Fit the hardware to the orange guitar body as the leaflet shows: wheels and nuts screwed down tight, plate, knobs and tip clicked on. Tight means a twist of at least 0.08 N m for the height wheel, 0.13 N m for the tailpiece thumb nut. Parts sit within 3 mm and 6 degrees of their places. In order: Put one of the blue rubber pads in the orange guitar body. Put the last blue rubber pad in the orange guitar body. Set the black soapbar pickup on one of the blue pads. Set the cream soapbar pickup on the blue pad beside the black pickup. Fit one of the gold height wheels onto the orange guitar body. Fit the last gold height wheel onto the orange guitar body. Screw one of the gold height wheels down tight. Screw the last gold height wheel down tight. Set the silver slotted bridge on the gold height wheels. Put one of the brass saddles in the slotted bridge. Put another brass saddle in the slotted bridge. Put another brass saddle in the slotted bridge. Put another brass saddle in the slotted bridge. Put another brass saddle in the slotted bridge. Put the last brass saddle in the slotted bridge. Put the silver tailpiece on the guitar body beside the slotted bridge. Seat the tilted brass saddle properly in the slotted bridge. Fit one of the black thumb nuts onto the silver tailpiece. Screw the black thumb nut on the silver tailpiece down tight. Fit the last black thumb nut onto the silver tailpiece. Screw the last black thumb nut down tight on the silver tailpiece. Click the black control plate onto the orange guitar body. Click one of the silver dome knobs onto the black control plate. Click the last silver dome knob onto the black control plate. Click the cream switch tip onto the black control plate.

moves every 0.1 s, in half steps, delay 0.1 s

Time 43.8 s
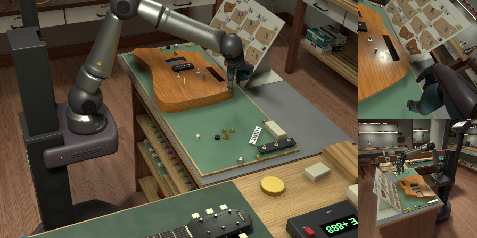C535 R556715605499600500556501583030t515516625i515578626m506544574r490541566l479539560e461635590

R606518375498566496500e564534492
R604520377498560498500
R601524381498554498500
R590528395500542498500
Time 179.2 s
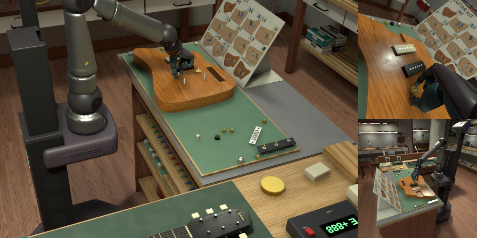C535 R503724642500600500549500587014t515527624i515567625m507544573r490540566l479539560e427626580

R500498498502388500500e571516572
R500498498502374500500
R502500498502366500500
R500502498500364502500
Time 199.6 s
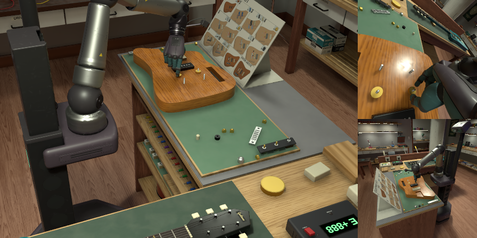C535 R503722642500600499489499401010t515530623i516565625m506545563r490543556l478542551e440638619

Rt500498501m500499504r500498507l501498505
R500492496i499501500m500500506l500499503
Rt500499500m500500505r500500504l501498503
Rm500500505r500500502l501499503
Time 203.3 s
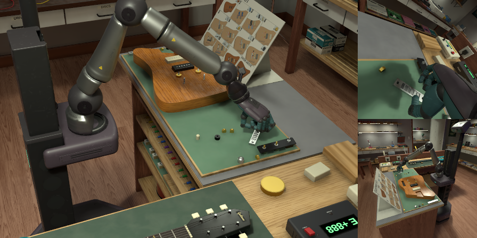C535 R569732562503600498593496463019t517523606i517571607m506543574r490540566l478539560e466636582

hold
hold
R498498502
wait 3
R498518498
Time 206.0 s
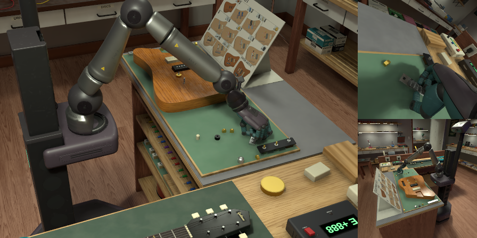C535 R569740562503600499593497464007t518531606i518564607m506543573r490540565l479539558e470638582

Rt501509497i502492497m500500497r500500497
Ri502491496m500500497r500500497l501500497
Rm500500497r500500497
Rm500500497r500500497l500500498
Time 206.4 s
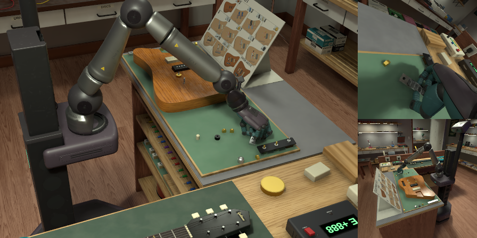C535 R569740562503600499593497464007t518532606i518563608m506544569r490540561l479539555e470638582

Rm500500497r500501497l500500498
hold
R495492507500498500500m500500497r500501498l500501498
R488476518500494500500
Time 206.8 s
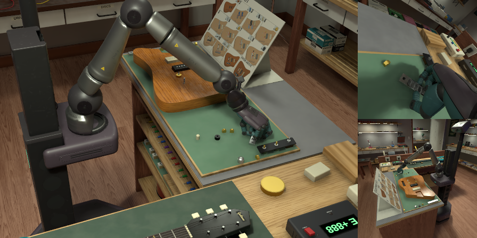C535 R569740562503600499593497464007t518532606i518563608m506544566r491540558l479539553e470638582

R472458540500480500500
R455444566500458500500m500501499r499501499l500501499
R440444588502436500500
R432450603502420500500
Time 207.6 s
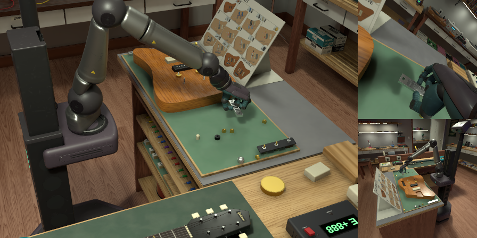C535 R552727587503600500596497529008t518532606i518563608m506545563r490543556l478542551e451631566

R430468609504394500500
R430470609504392500500
R428474609504392500500e539532435
R427476611504392502500
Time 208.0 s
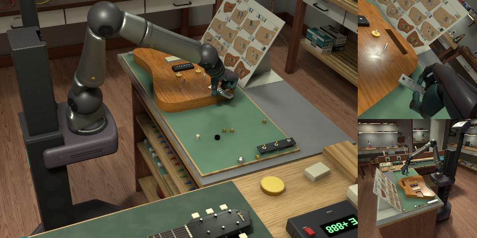C535 R540722606502600502561497579008t518532606i518563608m506545562r490543556l478542551e450632555

R425480614502392502500
R424482620502394502500
R420486624502398502500
R420492622502408502500
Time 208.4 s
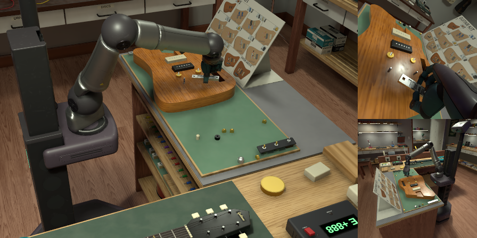C535 R527719625500600503503497600008t518532606i518563608m506545562r490543556l478542551e460638548

R425502614502424500500
R438516590502448500500
R455522564500472500500
R474518533500488502500
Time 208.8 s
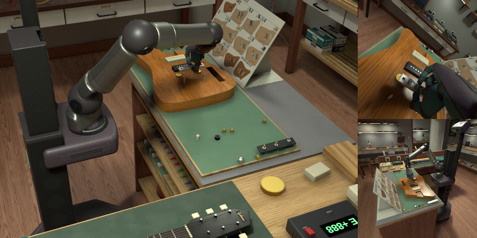C535 R515720644499600503462497592008t518532606i518563608m506545562r490543556l478542551e474645553

R488508514
hold
hold
hold
hold
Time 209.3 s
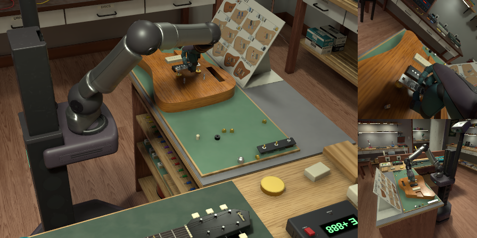C535 R513722647498600503459496591008t518532606i518563608m506545562r490543556l478542551e476646555

hold
R500498498
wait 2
R502504500496500500500
R504508500490502501500
R504510500
R500510500
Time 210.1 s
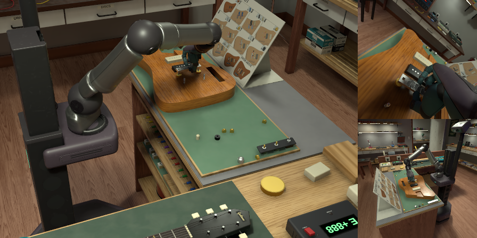C535 R514723646497600500460499592008t518532606i518563608m506545562r490543556l478542551e477646556

R500508498
R498508498
hold
hold
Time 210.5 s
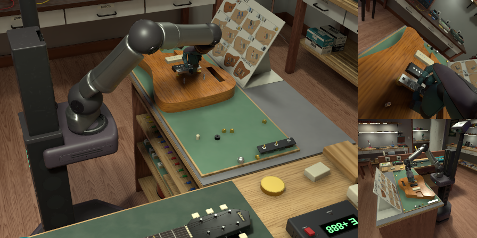C535 R514725646497600499460500592008t518532606i518563608m506545562r490543556l478542551e478646558

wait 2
R498502498
R498506498
R500508498
R500508500
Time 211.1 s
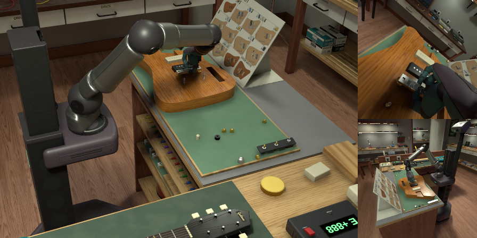C535 R514725646497600499460500592008t518532606i518563608m506545562r490543556l478542551e478646557

hold
R498502500
hold
hold
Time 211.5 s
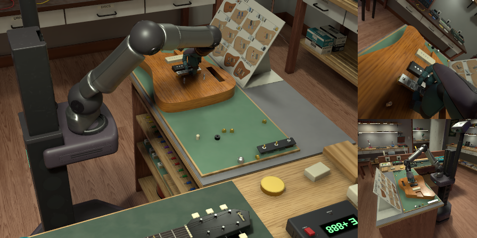C535 R514727647497600499460500592008t518532606i518563608m506545562r490543556l478542551e479647558

Rt500505498i500495498
Rt500501500i500499500
Rt500498500i500502500
Rt500495502i500504500
Rt500493501i500506500m500499503r500499502l500499501
Rt499494500i499505500m500499506r500497503l501497503
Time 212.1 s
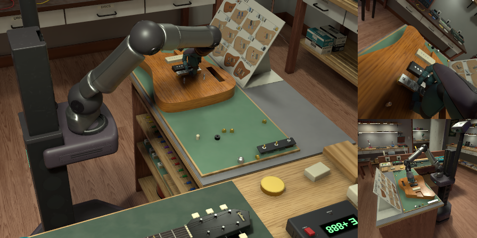C535 R514727647497600499460500592011t518529607i518566608m506545562r490543556l478542551e479647558

Rt499497499i499502500r500499505l500499504
Rm500500506r500499503l500499503
R498492498m500500505r500500502l500501504
R498476498m500499505r500500502
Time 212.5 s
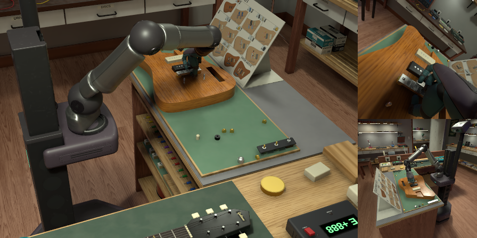C535 R514727647497600499460500592018t517524607i517570608m506544569r490541560l478540555e479647558

R498456498r500500502
R498438498r500500502l500500501
R498440498r500500502
R500458498r500500502l500499501
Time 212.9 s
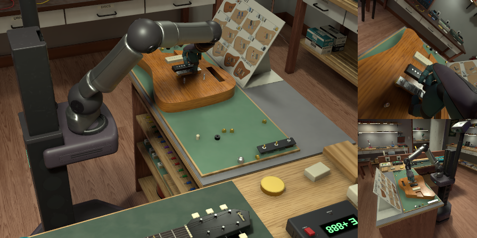C535 R514721646497600499460500592018t517524607i517570608m506543574r490541563l478540558e476645558

R500482498r500500502
Rl501500501
Rr500499501l501500501
hold
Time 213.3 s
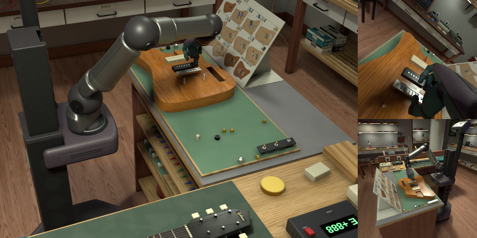C535 R514716646497600499460500592018t517524607i517570608m506543574r490540566l479540559e475644558

hold
Rt501498504i499504506
Rt501489513i498514515
Rt500476516i498527515
Rt498469511i499529508
Rt499477503
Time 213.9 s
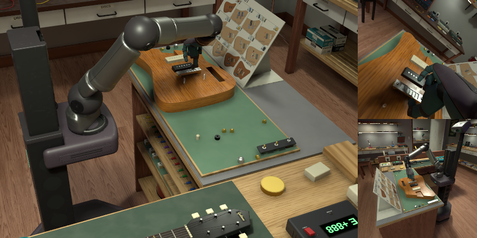C535 R514716646497600499460500592038t518512620i515587623m506543574r490540566l479540559e475644558

Rt499489499i501508499
Rt499496499
hold
R498498502t499509501i500494502
R501492522500502500500t500511501i500488502
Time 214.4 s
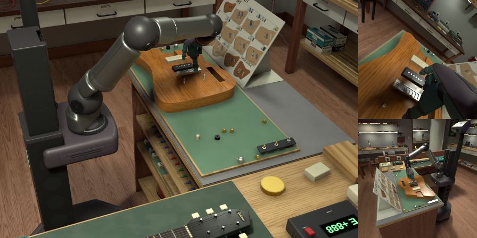C535 R514716646497600499460500592071t515488623i515606624m506543574r490540566l479540559e475644558

R504488550500506500500t500514500i500488501
R508490588500514500500t500511500i500489500
R512496617500520498500t500513500i500490500
R514504637502526498500t500514500i500488500
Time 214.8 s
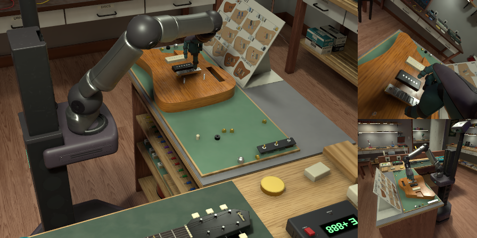C535 R515715653497600499463500593049t515504624i515591625m506543574r490540566l479540559e477644562

R516508647502530498500t500513500i500489500
R516512651502532498500t500510500i500489500
R514514653502534496500t500509500i500488500
R514518653502536496500t500508500i500489500
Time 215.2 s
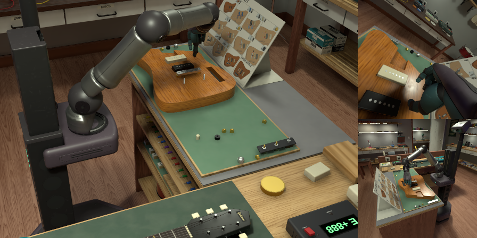C535 R518716678497600499479500598026t515519624i515577626m506543574r490540566l479540559e482647579

R516520653503536496500t500502500i500494500
R516522653503534496500t500503500i499496500
R516524651503532496500i500496499
R516526647502528496500t501508498i501490497m500500498r500501499l500500499
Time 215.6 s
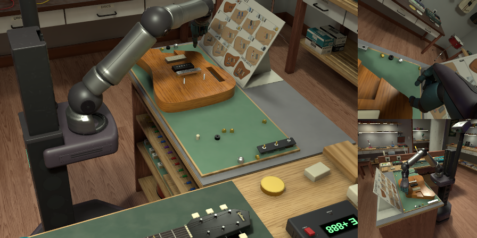C535 R520719704498600500499500600015t515525624i515567626m506543574r490540566l479540559e484653599

R515528639502526496500t500502500i500500499m500500501r500500501l500499500
R512530615502518496500i500503501m500500501r500500501
R508530588502512496500i499505502
R506520550502506498500
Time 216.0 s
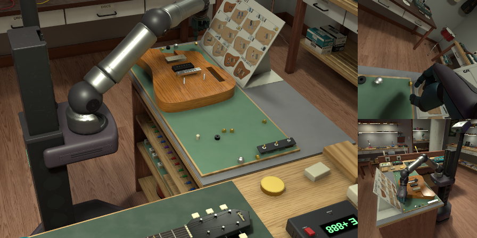C535 R523724728500600501514499599010t515529624i516564625m506543574r490540566l479539559e482664621

R505510522
hold
hold
hold
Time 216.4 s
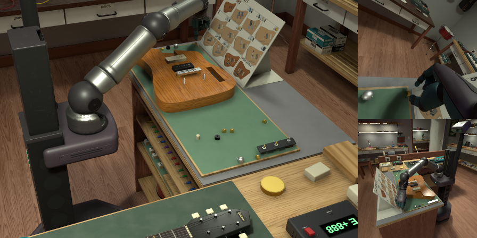C535 R524727735500600501516499599011t515528624i515566626m506543574r490540566l479539559e481670628

R498498498500488500500
R500498498500476500500
R500500496500460500500
R500498496500452500500
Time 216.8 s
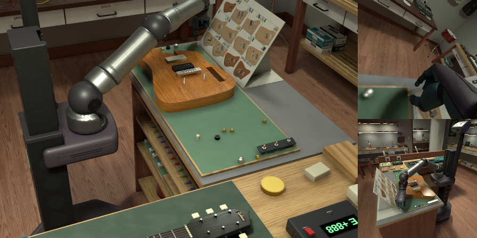C535 R524727735501600501508499600011t515528624i515566626m506543574r490540566l479539559e482672628

R498498496500452500500
R498498498500458500500
R498500496500474500500
R498500496
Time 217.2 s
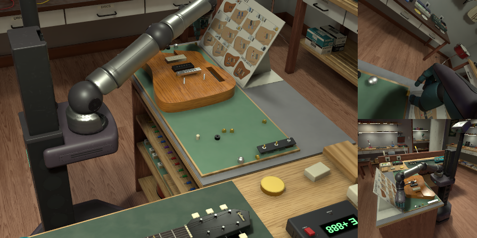C535 R524727735501600501482499598011t515528624i515566626m506543574r490540566l479539559e484682633

hold
hold
hold
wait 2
R497498494
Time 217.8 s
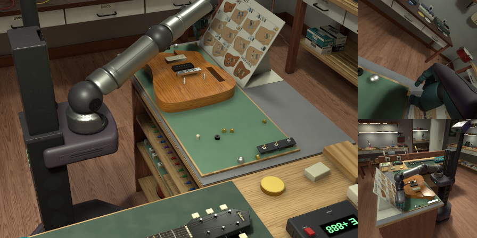C535 R524727735500600501479499598011t515528624i515566626m506543574r490540566l479539559e484685635

hold
hold
hold
R498516496500492502500
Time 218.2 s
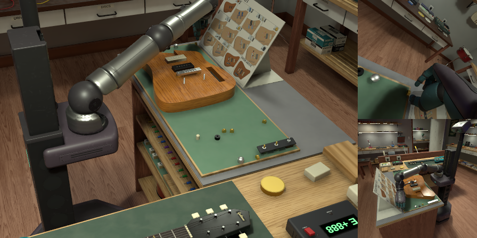C535 R524727735500600501479499598011t515528624i515566626m506543574r490540566l479539559e484684635

R498536496502486502500
R498546496502484502500
R498540496502486500500
R498524496500490500500
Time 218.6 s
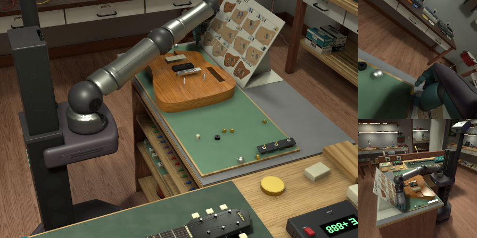C535 R523733735499600502472498596011t515528624i515566626m506543574r490540566l479539559e484688636

hold
hold
Rl500501500
hold
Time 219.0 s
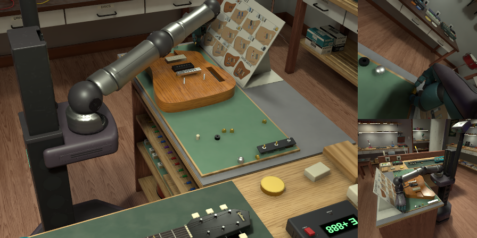C535 R523735735499600502469498595011t515528624i515566626m506543574r490540566l479539559e484692637

Ri500500499
R500500496l501500501
hold
R500502498500498500500t500499500
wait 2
